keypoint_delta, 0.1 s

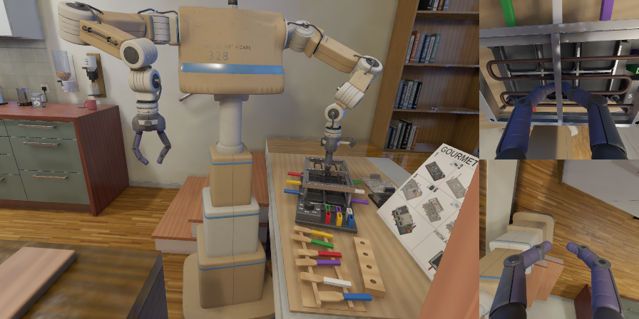R -262 286 737, 0 100 0, -97 0 -26, 23, tips 0 -20 146, 0 20 146. L 359 392 938, 1 100 3, -27 4 -96, 3, tips 0 9 145, 0 -10 146. Base. Camera 515, 1 35 94, 100 -3 0

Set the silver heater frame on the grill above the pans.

R500500499495501500504501502t500501499i500500499 L500504501500500505498501496t500479488i500533480 B500500500
